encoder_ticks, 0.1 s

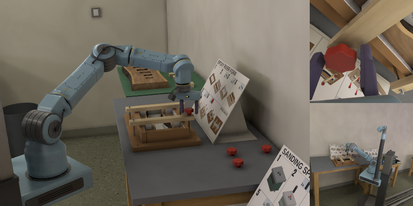R joints -19 61 -69 79 -95 -93 130, 642 -143 114, 0 0 -100, -45 89 0, 52. Torso joints 500. Base. Camera -559 -1313 693, 63 71 -31, 74 -67 -5
1830,2745,1260,2947,965,994,3526,52,500,0,0,2048

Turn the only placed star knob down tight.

1829,2742,1252,2965,968,996,3250,52,500,0,0,2048
